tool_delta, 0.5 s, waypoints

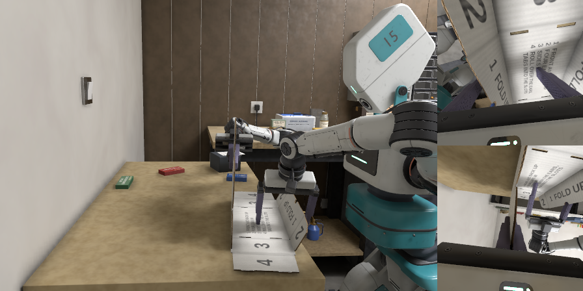R 51 248 1046, -4 33 -94, 100 1 -4, 3. L 192 388 939, -1 93 38, -100 -3 3, 128. Base. Camera 404, 0 18 98, 100 -2 0

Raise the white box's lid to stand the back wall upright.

R506500503499502501497 L501499478503500499501 B500500500
